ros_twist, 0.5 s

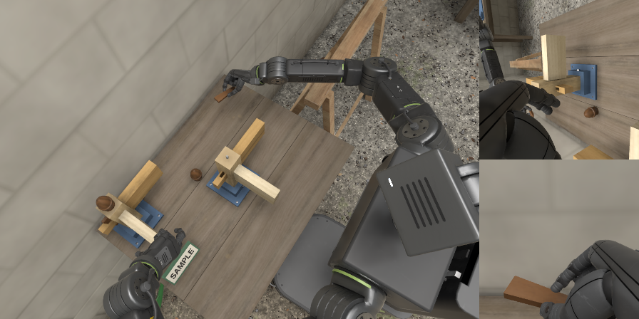R 647 -238 170, 29 62 -73, 94 -34 8, 6, tips 14 27 104, 14 52 105, 6 38 53, -8 36 47, -18 35 43. L 486 291 351, 65 -9 -76, 44 86 27, 81, tips 13 11 103, 20 -89 104, 5 -90 105, -8 -34 56, -18 -33 50. Base. Camera 233 249 1147, 23 -28 -93, -85 -52 -6

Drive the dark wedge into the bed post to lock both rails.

right_twist: {linear: {x: -0.024, y: 0.186, z: 0.106}, angular: {x: 0.50, y: -0.28, z: -0.18}}
right_gripper: {position: 0.000}
right_thumb: {thumb_x: 0.000, thumb_y: 0.000, thumb_z: 0.000}
right_index: {index_x: 0.000, index_y: 0.000, index_z: 0.000}
right_middle: {middle_x: 0.000, middle_y: 0.000, middle_z: 0.000}
right_ring: {ring_x: 0.000, ring_y: 0.000, ring_z: 0.000}
right_little: {little_x: 0.000, little_y: 0.000, little_z: 0.000}
left_twist: {linear: {x: 0.000, y: 0.001, z: 0.000}, angular: {x: 0.00, y: 0.00, z: 0.00}}
left_gripper: {position: 0.081}
left_thumb: {thumb_x: 0.000, thumb_y: 0.000, thumb_z: 0.000}
left_index: {index_x: 0.000, index_y: 0.000, index_z: 0.000}
left_middle: {middle_x: 0.000, middle_y: 0.000, middle_z: 0.000}
left_ring: {ring_x: 0.000, ring_y: 0.000, ring_z: 0.000}
left_little: {little_x: 0.000, little_y: 0.000, little_z: 0.000}
cmd_vel: {linear: {x: 0.000, y: 0.000}, angular: {z: 0.000}}
